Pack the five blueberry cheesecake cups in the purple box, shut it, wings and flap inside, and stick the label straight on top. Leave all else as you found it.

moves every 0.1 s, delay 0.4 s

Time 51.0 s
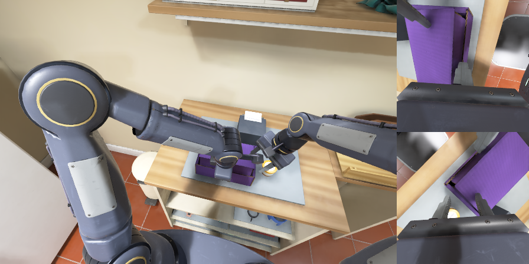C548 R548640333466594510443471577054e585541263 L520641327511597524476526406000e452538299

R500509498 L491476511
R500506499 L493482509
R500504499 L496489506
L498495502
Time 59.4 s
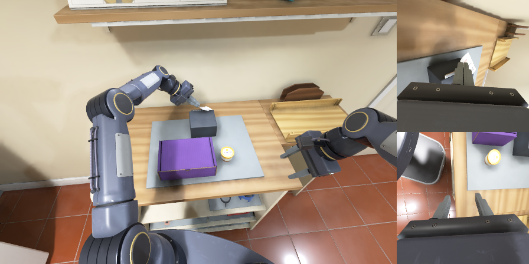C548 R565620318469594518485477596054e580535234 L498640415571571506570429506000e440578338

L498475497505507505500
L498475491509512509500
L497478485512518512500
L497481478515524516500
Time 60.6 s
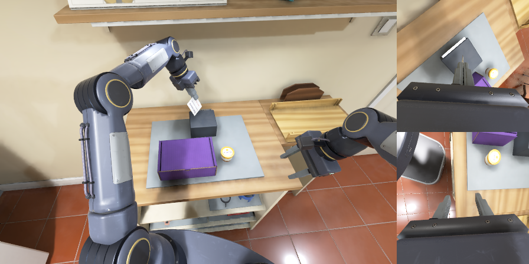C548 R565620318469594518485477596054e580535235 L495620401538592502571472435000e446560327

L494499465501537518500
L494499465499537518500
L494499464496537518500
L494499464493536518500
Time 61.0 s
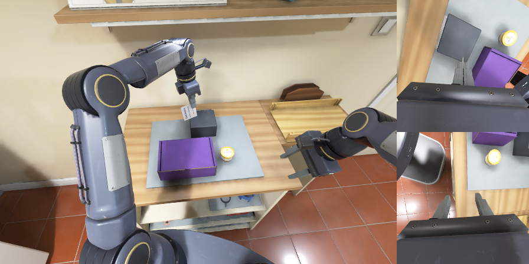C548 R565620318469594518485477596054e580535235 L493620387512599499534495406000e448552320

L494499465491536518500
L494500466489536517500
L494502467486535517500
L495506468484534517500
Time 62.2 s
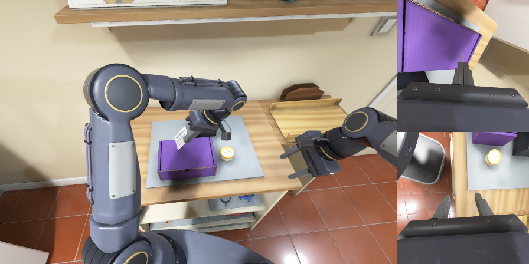C548 R565620318469593518485477596054e580535235 L486626348437577494428438469000e460548315

L499501498
hold
L499500499501500500500
hold
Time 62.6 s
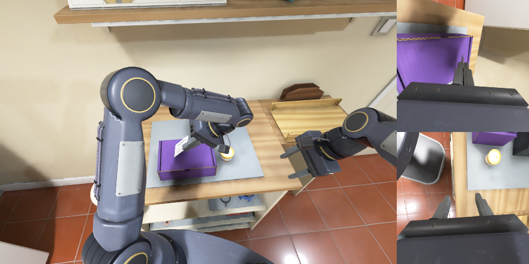C548 R564620318469593518485477596054e580535235 L485629343427568495432427495000e465551317

hold
hold
hold
hold
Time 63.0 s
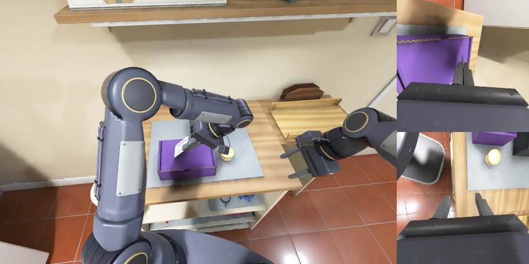C548 R565620318469593518485477596054e580535235 L485630343427568495432427496000e465551318

L499499500
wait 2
L499500499
hold
L500502499
L501507500
L502512500500500498500
L505516500500500496500
L507516500501500493500
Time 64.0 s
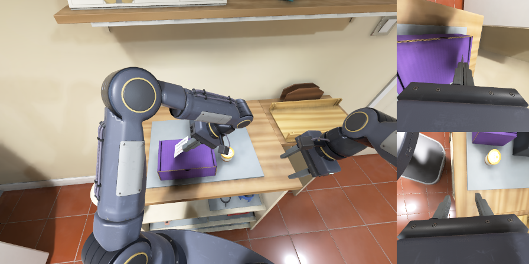C548 R565620318469593518485477596054e580535235 L484630343427568495432427495000e465551318

L508514500501500491500
L507511500501500490500
L505509500501500491500
L503507499501500493500
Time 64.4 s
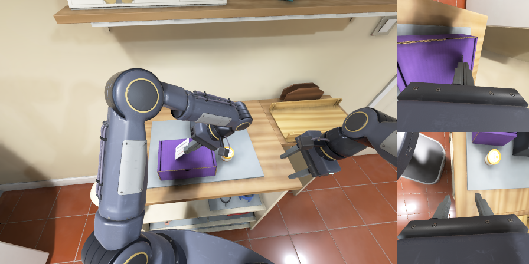C548 R565620318469593518485477596054e580535235 L486634343429570495430429495000e466553319

L502505499500500494500
L501503499500500496515
hold
L500500499
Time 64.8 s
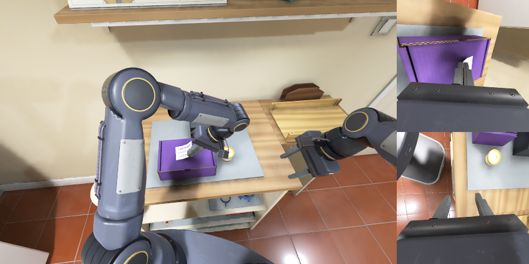C548 R565620318469593518485477596054e580535235 L489640343438578496422438495000e464553320

hold
hold
hold
L501498498
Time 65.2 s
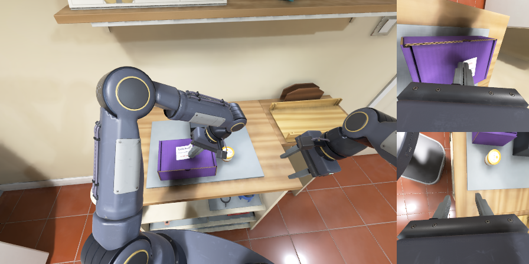C548 R565620318469593518485477596054e580535235 L490641343443582496418443494000e462552319

L504496497
L508494496
L512492495
L513491494
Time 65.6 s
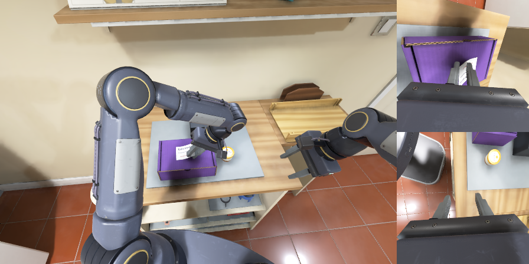C548 R565620318469593518485477596054e580535235 L490641343443582496418443494015e462552319

L511492495
L506495497
L503498498
hold
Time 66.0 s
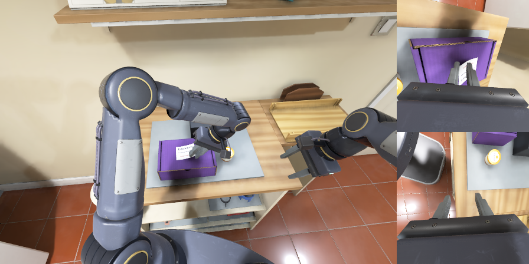C548 R565620318469593518485477596054e580535235 L493639342443582496418443494015e464552319

hold
hold
L496500500501500495500
L492501501502499489500
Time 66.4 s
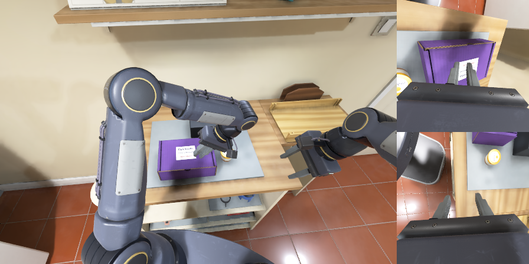C548 R564620318469593518485477596054e580535235 L496637341443582496418443494015e465552319

L486501502503499480500
L481502503503499473500
L480502503504500470500
L481503504504500471500
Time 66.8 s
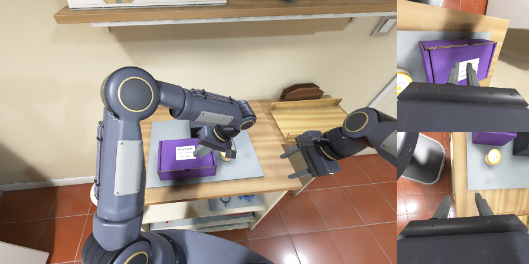C548 R564620318469593518485477596054e580535235 L495638341446584497416446494015e464551318

L486506503504499477500
L491510502502499485500
L496511500501500492500
L499509499
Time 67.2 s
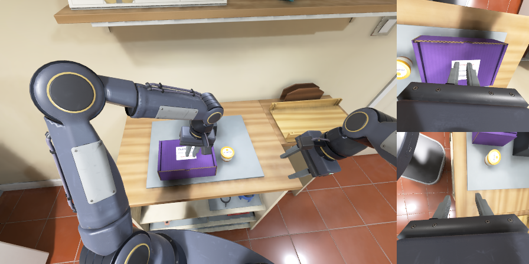C548 R565620318469593518485477596054e580535235 L489639342481598501402481492015e444544309

L500508499
L500507499
L499504499
hold
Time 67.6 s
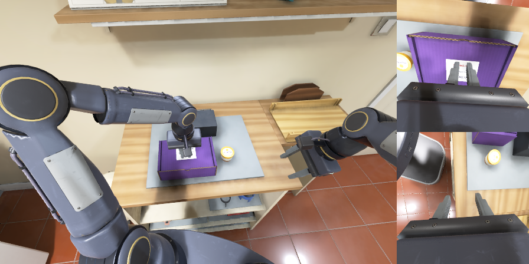C548 R565620318469593518485477596054e580535235 L485643343500600503400500491015e432542302

L499500499
L499497500
L498496508
L498497516
L498502514
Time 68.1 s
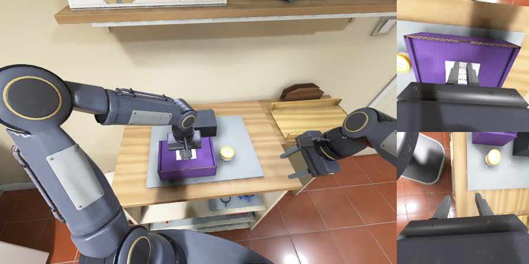C548 R565620318469593518485477596054e580535235 L485644344500600503400500491015e432543303

L499506505
hold
hold
L500500499
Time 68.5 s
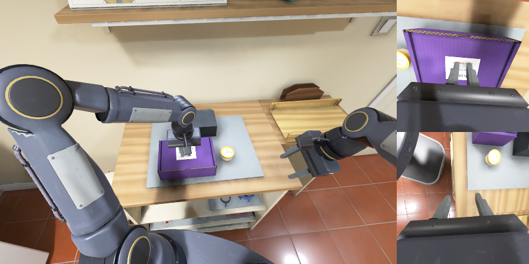C548 R565619318469593518485477596054e580535235 L485643347500600503400500491015e433543304

L500497500
L499496509
L497497516
L497502512
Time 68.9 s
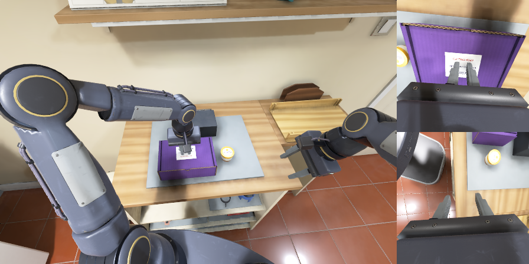C548 R565620318469593518485477596054e580535235 L485644349500600503400500491015e433544306

L499506505
hold
hold
hold
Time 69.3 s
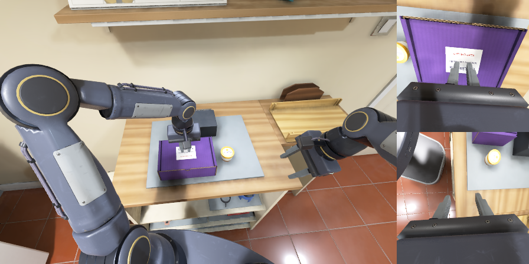C548 R565619318469593518485477596054e580535235 L485643352500600503400500491015e433545307

L500500500
L500495499
L498487498
L495480494500500500540
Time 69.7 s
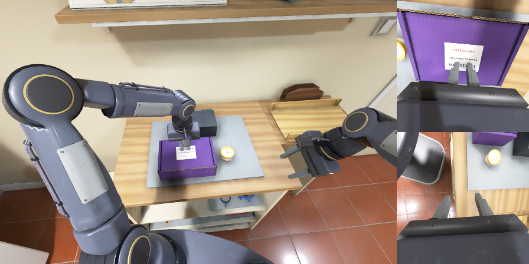C548 R565620318469593518485477596054e580535235 L484644354500600503400500491015e433546308

L490475487500500500540
L484473480500500500540
L476474471500500500540
L469476465500500500533
